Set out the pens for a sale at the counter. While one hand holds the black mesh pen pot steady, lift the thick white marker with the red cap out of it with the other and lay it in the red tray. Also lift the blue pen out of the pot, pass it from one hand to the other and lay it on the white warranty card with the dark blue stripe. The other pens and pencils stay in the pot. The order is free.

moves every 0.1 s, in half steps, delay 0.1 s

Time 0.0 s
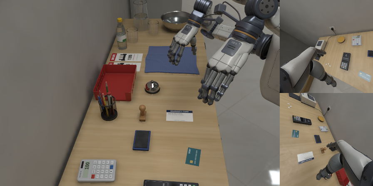C539 R543652494500600500422500438096t515488623i521606624m504606625r487607622l472604602e583649554 L546614391500600500579500562096t515512623i521394624m504394625r487393622l472396602e622601394

hold
R484504503495504505500
R461510508486510513500
R434516516473518520500
R415522524462524524500
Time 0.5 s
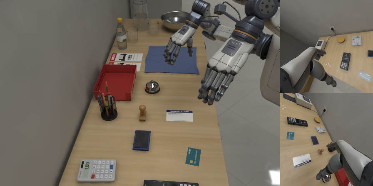C539 R534654495491599489418487445096t515488623i521606624m504606625r487607622l472604602e587654555 L546614391500600500579500562096t515512623i521394624m504394625r487393622l472396602e622601394

R400530529454526524500
R388540533449528521500e542550495
R381552535443532512500e523540491
R383560535441532502500
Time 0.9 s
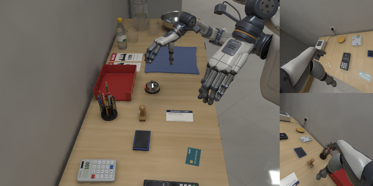C539 R510662500473587458412460473096t515488623i521606624m504606625r487607622l472604602e595664555 L546614391500600500579500562096t515512623i521394624m504394625r487393622l472396602e622601394

R384566530442530494500
R387572527444532487500
R390578523448532478500
R393582516449534472500
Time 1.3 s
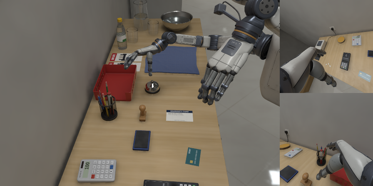C539 R485676505469566432406467510096t515488623i521606624m504606625r487607622l472604602e587668550 L546614391500600500579500562096t515512623i521394624m504394625r487393622l472396602e622601394

R404576510457532472500
R421568504468528474500
R432560498475524477500e442490459
R443550489482520481500e448496454
